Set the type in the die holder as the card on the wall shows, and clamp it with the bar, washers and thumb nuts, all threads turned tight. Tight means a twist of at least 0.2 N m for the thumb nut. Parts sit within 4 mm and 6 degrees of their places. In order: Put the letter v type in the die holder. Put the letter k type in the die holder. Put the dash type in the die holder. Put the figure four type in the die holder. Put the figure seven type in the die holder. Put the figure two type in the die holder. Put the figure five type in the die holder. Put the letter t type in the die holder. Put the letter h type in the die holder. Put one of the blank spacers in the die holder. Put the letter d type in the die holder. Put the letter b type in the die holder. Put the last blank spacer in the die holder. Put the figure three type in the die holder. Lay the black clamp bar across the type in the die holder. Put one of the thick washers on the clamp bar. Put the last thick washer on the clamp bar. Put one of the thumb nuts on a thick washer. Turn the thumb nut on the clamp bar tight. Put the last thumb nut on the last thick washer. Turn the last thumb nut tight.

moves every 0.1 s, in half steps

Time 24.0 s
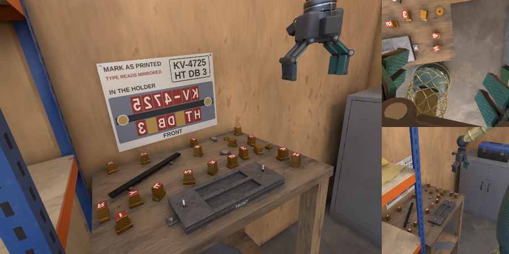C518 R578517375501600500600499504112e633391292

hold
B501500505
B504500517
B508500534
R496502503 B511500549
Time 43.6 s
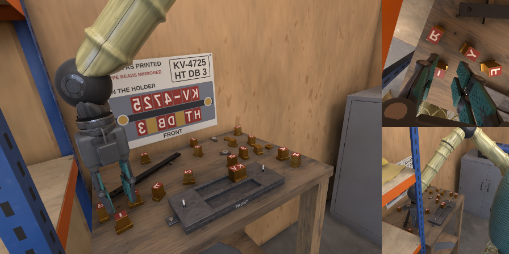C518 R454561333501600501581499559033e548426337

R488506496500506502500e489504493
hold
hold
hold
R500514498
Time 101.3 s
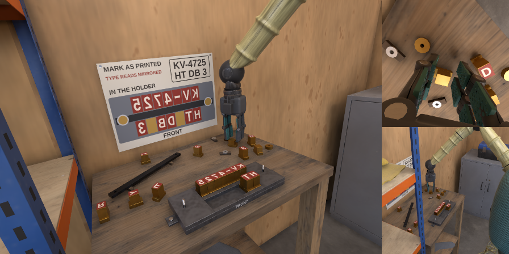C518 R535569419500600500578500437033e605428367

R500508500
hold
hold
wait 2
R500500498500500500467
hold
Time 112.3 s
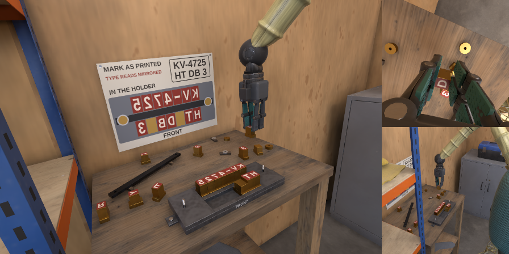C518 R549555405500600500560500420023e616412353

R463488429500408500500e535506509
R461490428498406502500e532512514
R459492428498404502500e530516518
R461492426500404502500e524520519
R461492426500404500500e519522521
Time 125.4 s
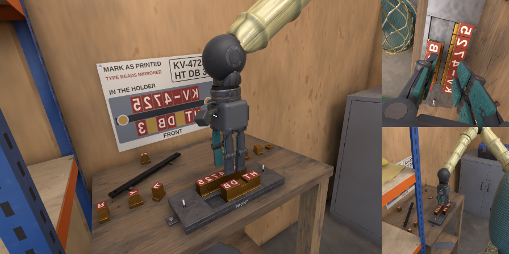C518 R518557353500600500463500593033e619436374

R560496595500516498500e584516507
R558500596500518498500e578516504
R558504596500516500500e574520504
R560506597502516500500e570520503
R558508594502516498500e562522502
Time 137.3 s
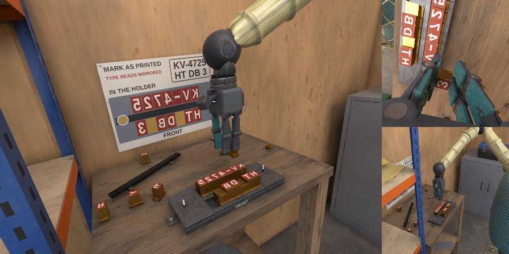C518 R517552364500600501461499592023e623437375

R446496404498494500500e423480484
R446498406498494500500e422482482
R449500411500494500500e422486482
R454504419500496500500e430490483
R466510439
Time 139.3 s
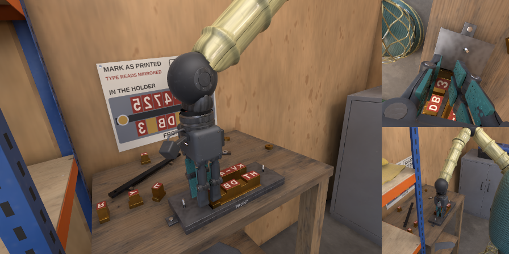C518 R500564334500600500455500589023e591436371

R500508498e496502501
R500504498e496500499
Re498500500
hold
hold
hold
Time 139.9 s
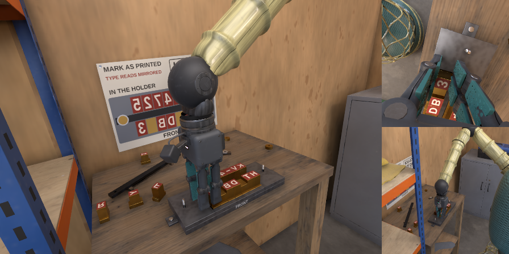C518 R500566334500600501455500589023e590437371

R500500500500500500510
hold
hold
hold
R500496500
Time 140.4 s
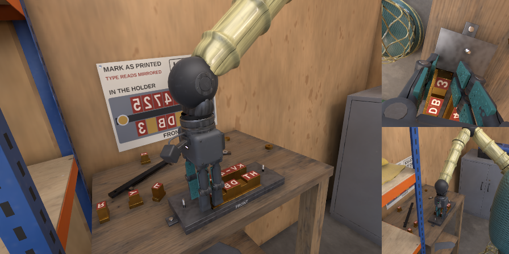C518 R500566334500600501455500589033e591437371

R500478500
R498460502
R494462515500496500500
R487476535500492500500
R474486563500488500500e518524520
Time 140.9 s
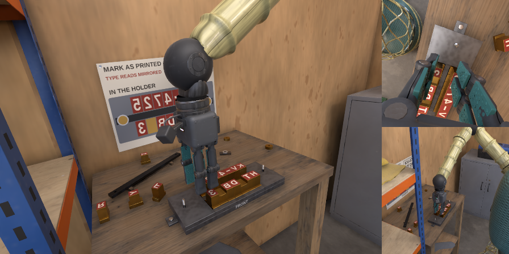C518 R498558340500600501451499587033e595435371

R465490584500486500500e514536528
R461494596500482500500e509540527
R458496603500480500500e503542527
R456500607500480500500e497544526
R456504609500480502500e491546523
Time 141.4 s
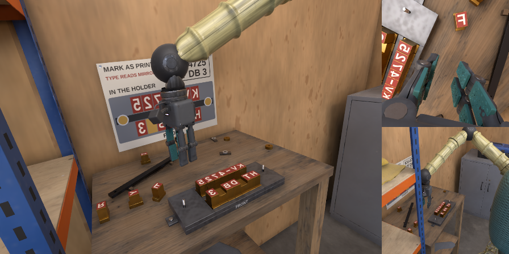C518 R487557368500600499437501578033e596446378

R458508607502480502500e485548520
R458510607502480500500e480548518
R459512601502480500500e474548517
R462516592502482500500e472544513
R471520571504486502500e477536509
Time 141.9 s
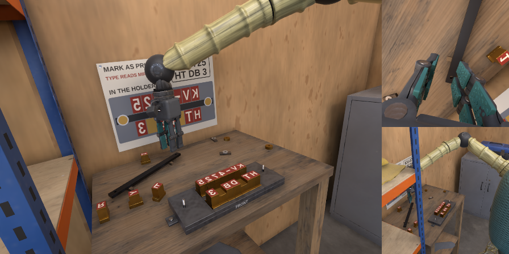C518 R477560395501600499424501565033e591460383

R480520546504492502500e483528506
R489512521502496500500
hold
hold
hold
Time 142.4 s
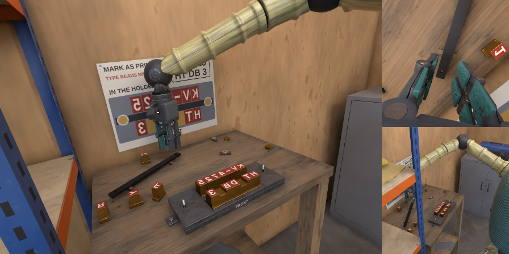C518 R476562399500600500422500563033e588464384

R502518500
R502534500
R502538498
R502532498
R502522498
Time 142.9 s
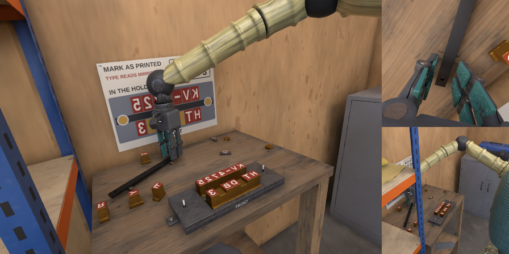C518 R476570399500600500423500563033e587466385

R500512500
hold
hold
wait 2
R500500500500500500467
hold
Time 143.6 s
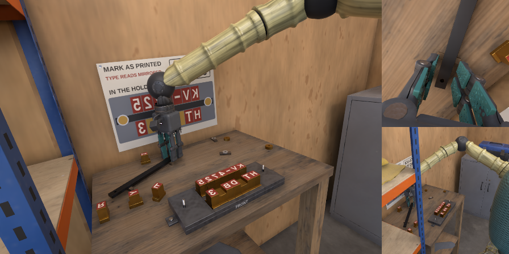C518 R476571399500600500422500563033e587467385

hold
hold
R500496498
R500482498e508496501
R500462500e510488499
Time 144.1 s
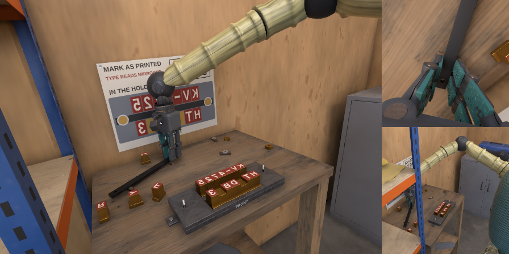C518 R476570399501600501423500563019e587467385

R498442500e515476496
R502434498e517470494
R515452490498504502500
R531474482498506504500
R552488471496510503500
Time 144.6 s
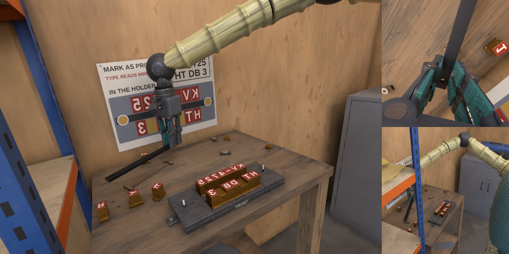C518 R479558397500600501424499565019e592459383

R572488461496514503500e574478506
R583490452496514503500
R589492449494516503500
R592494447494516503500e593478498
R592496445494516503500e595482496
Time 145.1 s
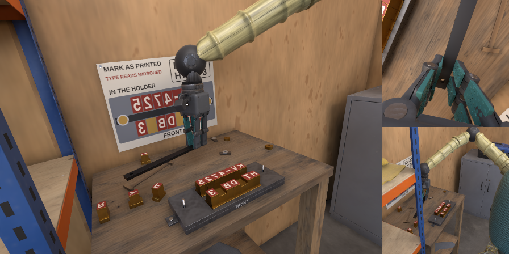C518 R501556385497600499434499575019e614451383

R592500445494518503500e594484492
R590498445494518503500e592486490
R590500445493516505500
R590502445495516505500
R583504448496516503500e583494483
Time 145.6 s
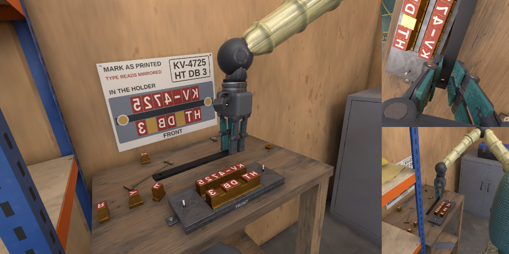C518 R526557370492600497447499585019e639446379

R575506453496514503500e577500484
R555510465496510503500e558506489
R537510477498508502500e539506495
R518506488e520506499
Re510504499
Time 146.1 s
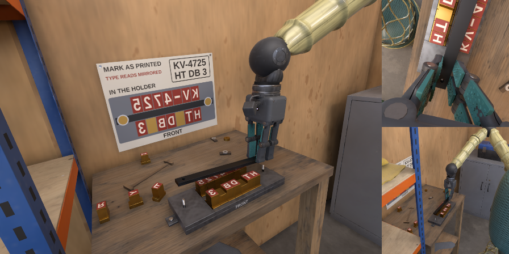C518 R539559361491599496455499589019e651446376

hold
R500498500498500504500
hold
hold
R497506496
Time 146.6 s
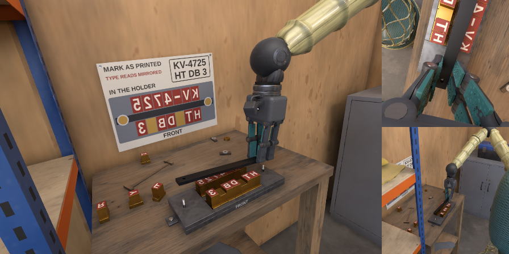C518 R540559361490599495455500589019e652447376

R495512491
R495514493
R495512495498500504500
R496512498
R498512498500500502500
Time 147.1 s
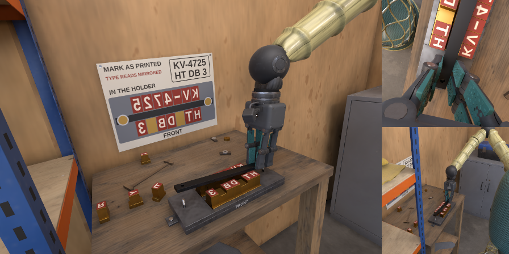C518 R538563360490599494455500589019e649448378

R498512498502500498500
R498512498502500496500
R498510500502500496500
R498510500502500496500
R498508498503500494500
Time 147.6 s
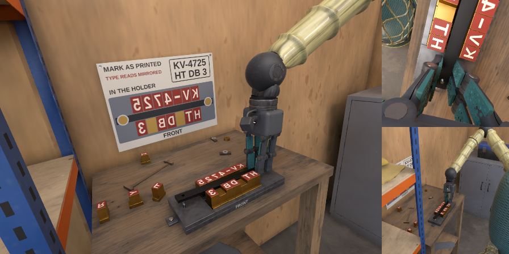C518 R538567360494600497455500589019e643446378

R498506498503500494500
R498502498503500494500
R498502498502502496500
R498502500500500498500e488500500
R498502500500500498500e492504503
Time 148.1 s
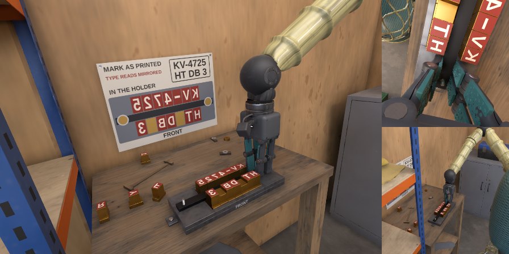C518 R538568360500600500455500590019e637444378

Re494504501
hold
hold
hold
R500504500502500498510
R500504500502500498508
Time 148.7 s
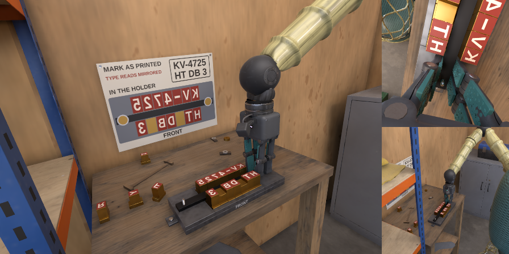C518 R538568359500600500456499590020e637444378

R500504500500500498500
hold
R500492500
R500480498
R500466498e513486490
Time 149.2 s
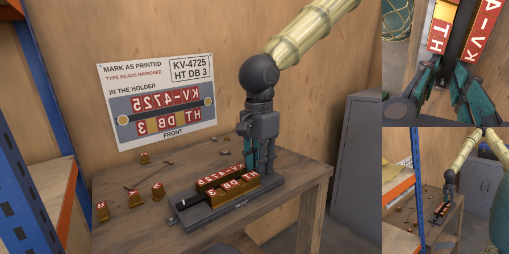C518 R538567360501600501456500590028e637443378

R500456500e518486488
R495458509500504500500e515488490
R486466526500510500500e507492493
R475478551500518500500e494498499
R464488576500528500500e481504506
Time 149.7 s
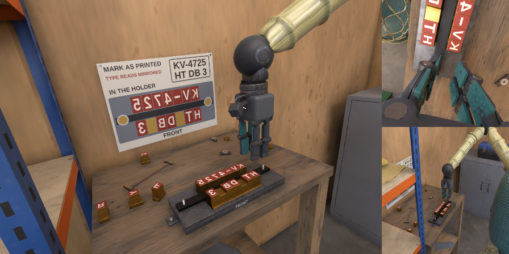C518 R535557365500600501462499593028e639441376

R458496593500534500500e470510510
R455502599500536500500e466514514
R453508599500536500500e460518515
R453514599500536502500e456522516
R461520586502532502500e457524517
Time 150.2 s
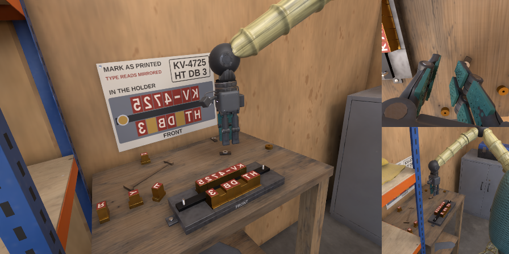C518 R523558392500600499495501600028e630445379

R472524563502524500500e466520514
R483522536502514500500
hold
hold
R500500498
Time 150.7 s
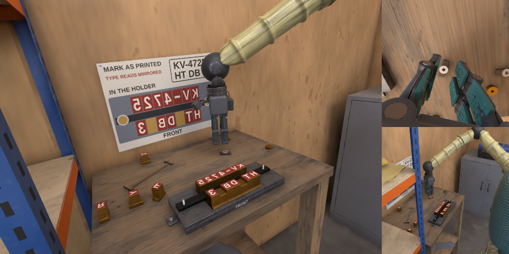C518 R519562401500600500507500600028e624448382

hold
R500512500500502500500
R500530500500504500500
R500542502
R500540502500502500500e491520509
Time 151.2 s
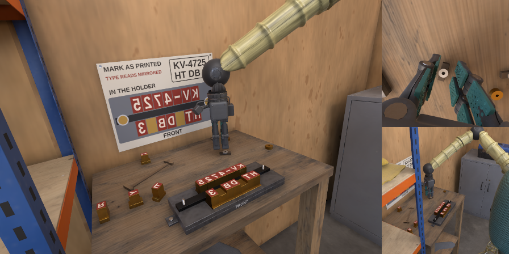C518 R519568401500600500509500600028e622450383

R500530500e495520509
R500520498e497510506
R500510500
hold
hold
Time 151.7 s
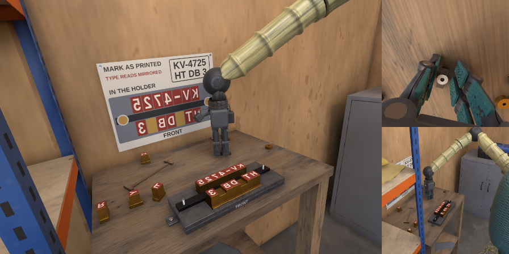C518 R519573402500600500509500600028e621453384

hold
hold
R500500498500500500483
hold
hold
hold
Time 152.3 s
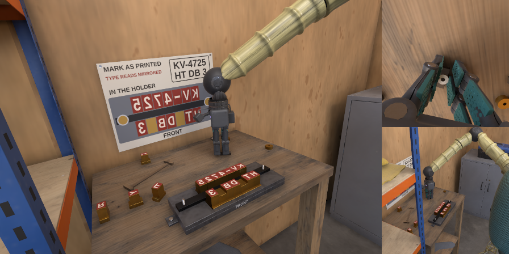C518 R520573401500600500509500600018e621453384

R498496500
R498484500
R500470500
R500456500
R501450496500502500500e516478488
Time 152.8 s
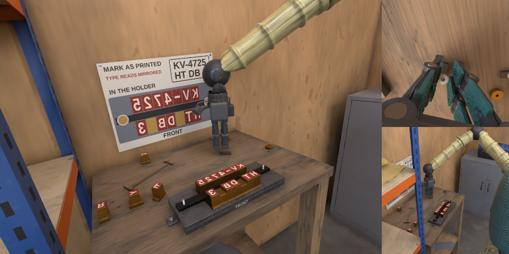C518 R519566401500600500509500600018e623450382

R508458483500508500500e520476486
R519470464500516500500e522472485
R534478440500528500500e527460477
R545482419500538498500e530452470
R550488410498542498500e528450467
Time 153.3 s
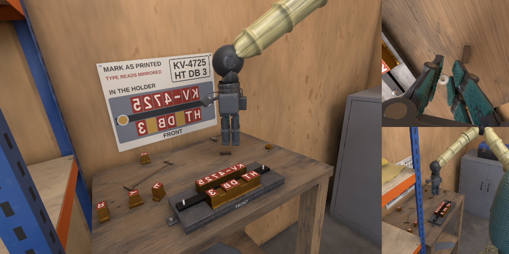C518 R527559387500600501533499594018e630440377

R548494409498542500500e524452467
R550502410498544500500e521454466
R548506411498542500500e514458468
R537512430498532498500e505470476
R526518455498522498500
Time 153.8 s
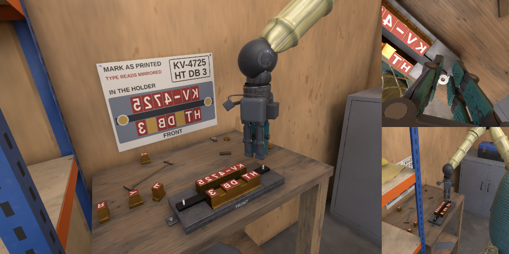C518 R539560365500600501564499577018e634428368

R513514477
R503504494
hold
hold
R496506499500502500500
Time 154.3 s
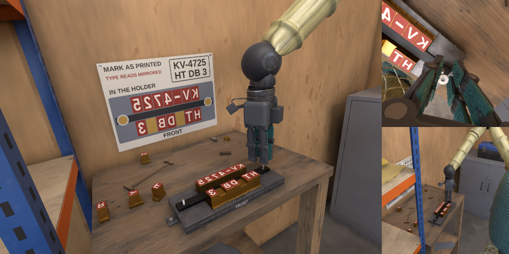C518 R540561363500600500566500575018e634427367

R494512499
R494514501500500500500
R494510501
R496508501
R498506502
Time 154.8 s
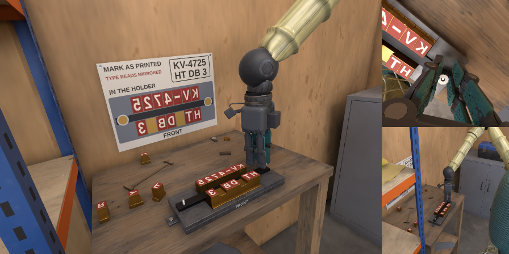C518 R539565364500600500566500575018e630428368

hold
R500500500
R502500498
hold
R498500498
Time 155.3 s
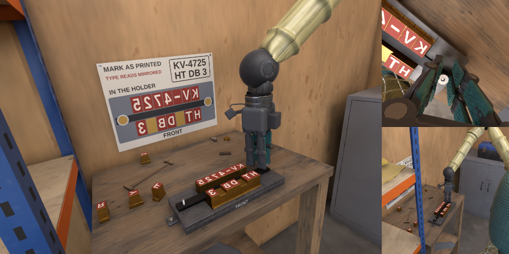C518 R539565364500600500566500575018e630428368

R498502498
R498506500
R500510500
R500510500
R500506500
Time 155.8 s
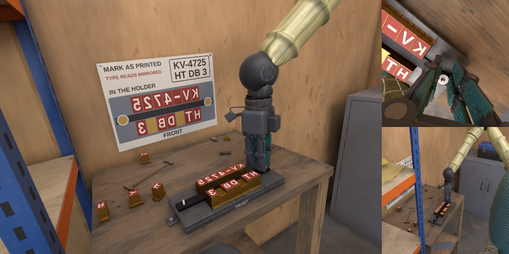C518 R539567364500600500566500575018e629429369

hold
hold
R498500500500500500510
hold
hold
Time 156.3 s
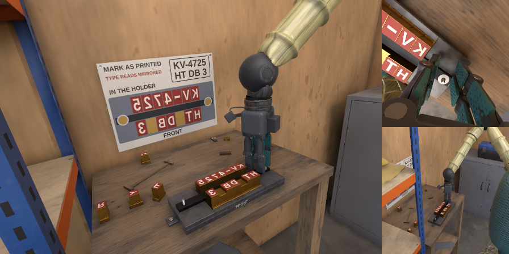C518 R539567364500600500566500575028e629429369

hold
R500498500
R500490500e510500501
R500480500e517496496
R500470498e519490490
R500464502e520488488
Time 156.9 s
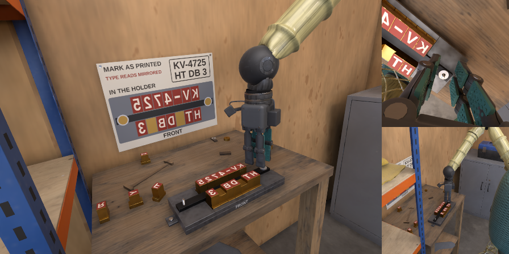C518 R539562364500600500566500575028e631428368

R494468517500504500500e517492494
R487476537502508502500e510500499
R480484564502514502500e501506504
R473488585504518502500e493512509
R464492602504522502500e484518514
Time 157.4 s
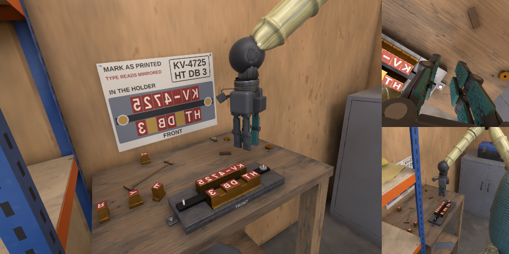C518 R534556380498600502575500567028e633429368

R464496608505524505500e478520517
R463500612505524505500e471520518
R465502612506526503500e465522520
R465506614508526503500e461526519
R463510612508524503500e459528521
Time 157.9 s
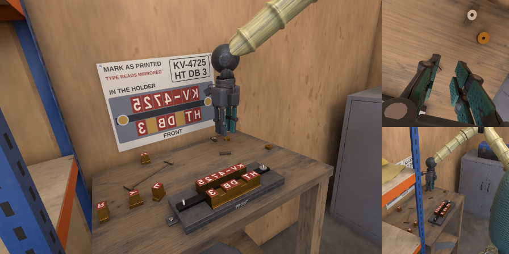C518 R525557411496600507588500547028e625435374

R466512606508522503500e455530520
R469514595506522503500e457530519
R477518572506516503500e464526515
R484520548506510503500e472520511
R493514523504506501500e485510504
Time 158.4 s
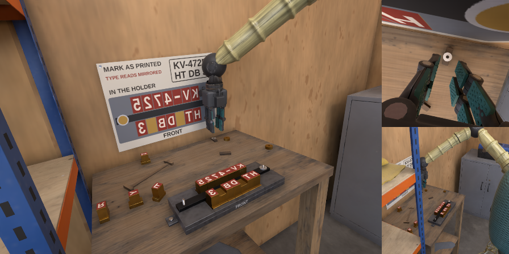C518 R518562431496599511594500534028e615443379

hold
hold
hold
R498522498500502500500
R498544498500506500500
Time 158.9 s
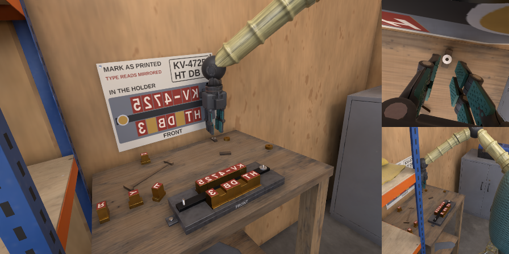C518 R518565431496599512595500532028e614444379

R500550498
R500540498500504500500
R501526496e495514507
R500516498
hold
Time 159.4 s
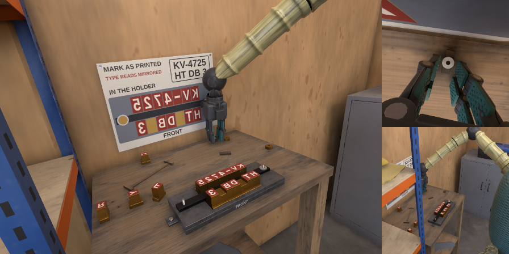C518 R518573430497599512596500529028e611448381

hold
hold
hold
hold
R500500500500500500486
hold
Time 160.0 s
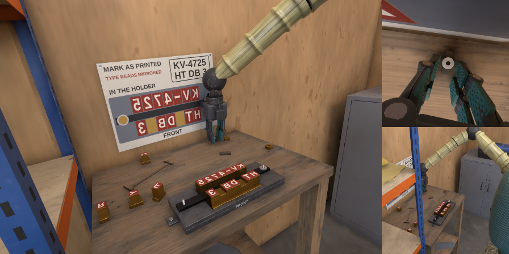C518 R518573430497599512596500530028e611448381

hold
hold
R498490498
R498476498500500500494
R500458498
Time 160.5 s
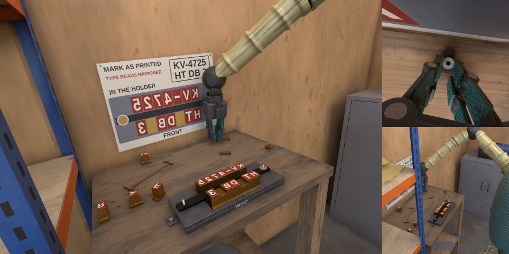C518 R518571430496599512596500529018e611447380

R500446498
R497448490e516476488
R493468475
R488484452500498500500
R482488425
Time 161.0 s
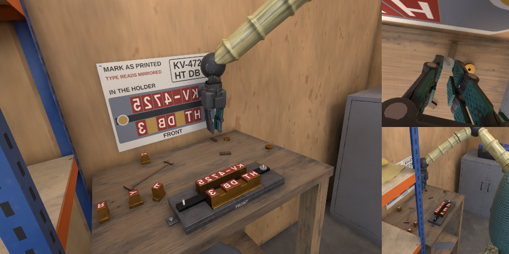C518 R517561425496599512595500530018e613440377

R476488404e481462473
R474490394e478462471
R474494392e472462470
R472494389498498500500e466462467
R470494387e462464467
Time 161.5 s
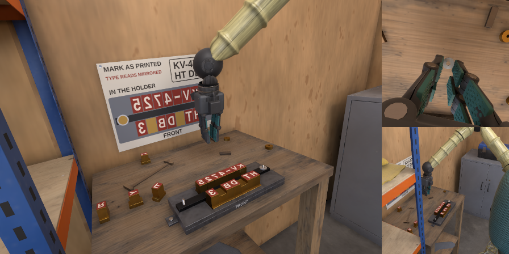C518 R510558397496599512595500531018e606428368

R470496387e458466464
R472498389e454468464
R474500390498498500500e453470462
R472500389e451472459
R472502387e445476459
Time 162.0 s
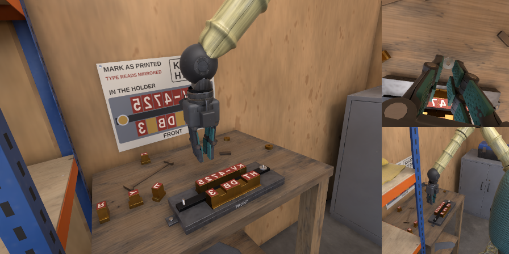C518 R502558366496599512595500532018e593419357

R472504389e443476456
R472506391500498500500e440478452
R473506396e442482452
R475506400
R479510417
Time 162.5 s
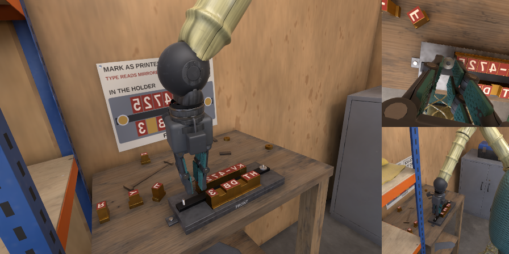C518 R494559337496599512595500533018e576412343

R485512442498498500500
R490510466
R498506488498500500500
hold
hold
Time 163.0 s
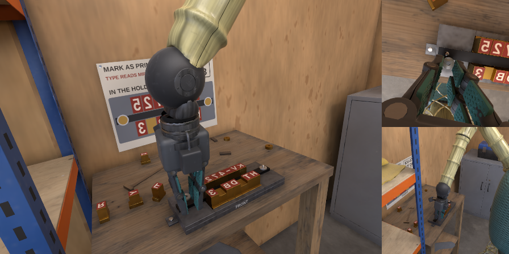C518 R492562328496599511594500533018e570412338

hold
hold
R493506505
R489512511e491514511
R490514513e493514511
